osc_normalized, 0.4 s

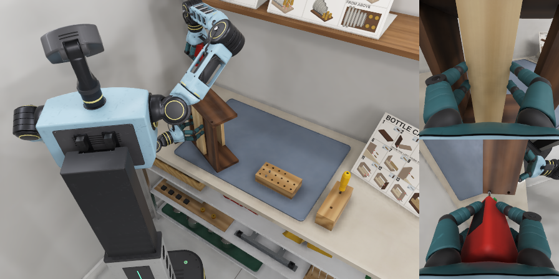R 507 -317 462, 3 0 -100, -51 86 -2, 20, tips 20 -18 129, 19 18 129, -19 16 129, -19 -16 129. L 386 -276 190, 46 -89 0, -89 -46 0, 62, tips 19 38 131, 19 -40 131, -19 -40 131, -19 39 131. Base. Camera -820 -357 1291, 71 2 -71, -5 -100 -8

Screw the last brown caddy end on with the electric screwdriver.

[-0.002, 0.000, -0.014, 0.000, 0.000, 0.000, 0.92, 0.000, 0.000, 0.000, 0.000, 0.000, 0.000, 0.000, 0.000, 0.000, 0.000, 0.000, 0.000, 0.000, 0.000, 0.000, 0.000, 0.000, 0.000, 0.14, 0.000, 0.000, 0.000, 0.000, 0.000, 0.000, 0.000, 0.000, 0.000, 0.000, 0.000, 0.000, 0.000, 0.000, 0.000]
